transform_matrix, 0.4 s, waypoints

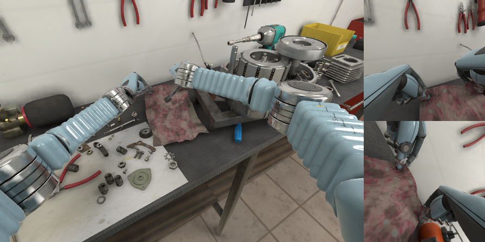R 777 -255 953, 18 -45 -87, 98 10 15, 0, tips 18 76 127, 19 90 127, 7 65 81, -10 65 58, -22 63 51. L 788 -104 952, 22 -58 -78, -97 -2 -25, 0, tips 16 -78 126, 19 -89 127, 7 -72 68, -10 -65 58, -22 -63 51. Head -19 41. Camera 126 -27 1357, 71 -24 -66, -32 -95 0
right matrix: -0.016 0.984 0.176 0.777 0.886 0.095 -0.454 -0.255 -0.464 0.148 -0.874 0.953; gripper: 0.000; thumb: 0.018 0.076 0.127; index: 0.019 0.090 0.127; middle: 0.007 0.065 0.081; ring: -0.010 0.065 0.058; little: -0.022 0.063 0.051
left matrix: -0.127 -0.968 0.218 0.788 -0.814 -0.023 -0.581 -0.104 0.567 -0.251 -0.784 0.952; gripper: 0.000; thumb: 0.016 -0.078 0.126; index: 0.019 -0.089 0.127; middle: 0.007 -0.072 0.068; ring: -0.010 -0.065 0.058; little: -0.022 -0.063 0.051
head: -0.325 0.721

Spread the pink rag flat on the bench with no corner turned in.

right matrix: -0.014 0.984 0.178 0.781 0.886 0.095 -0.454 -0.255 -0.464 0.151 -0.873 0.947; thumb: 0.018 0.094 0.119; index: 0.022 0.068 0.118; middle: 0.008 0.064 0.077; little: -0.021 0.062 0.052
left matrix: -0.124 -0.968 0.219 0.792 -0.815 -0.026 -0.579 -0.106 0.566 -0.250 -0.785 0.946; thumb: 0.018 -0.094 0.119; index: 0.022 -0.072 0.119; middle: 0.007 -0.070 0.068; little: -0.021 -0.062 0.051
head: -0.322 0.722
